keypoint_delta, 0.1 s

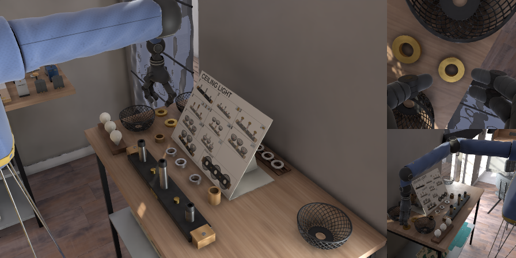R -161 815 1446, 0 100 1, -78 0 62, 58, tips 0 -41 166, 15 40 167, -15 39 167. Base. Camera 877, -1 55 83, 100 2 0

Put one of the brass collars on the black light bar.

R500522499504501497497500504t500500501i500501500m500501500 B500500500
